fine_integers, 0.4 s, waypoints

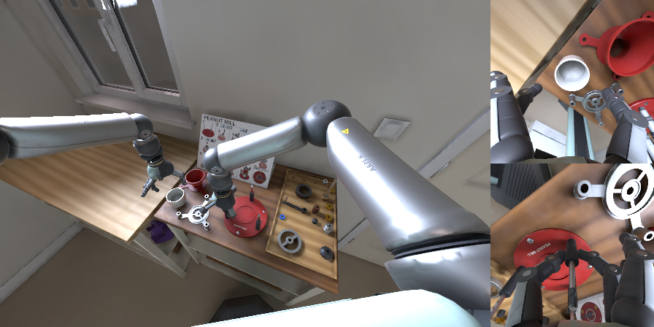R 483 26 65, 4 -1 -100, 81 59 3, 13, tips 0 -17 144, 23 78 145, 0 14 146, -23 87 141. L 606 259 118, 0 -1 -100, 18 -98 1, 96, tips 0 58 145, 23 -99 132, 0 -56 146, -23 -102 129. Base. Camera 137 -9 694, 70 -9 -71, -13 -99 0
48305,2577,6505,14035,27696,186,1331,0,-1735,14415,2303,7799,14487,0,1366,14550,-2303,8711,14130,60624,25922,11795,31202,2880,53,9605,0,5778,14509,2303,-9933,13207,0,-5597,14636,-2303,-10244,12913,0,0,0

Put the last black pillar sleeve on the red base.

48284,2567,6420,14035,27697,180,2799,0,-2602,14433,2303,8699,13987,0,2357,14566,-2303,9286,13708,60621,25928,11786,31215,2881,51,9567,0,5810,14502,2303,-10299,12856,0,-5641,14625,-2303,-10301,12954,-1,2,-1
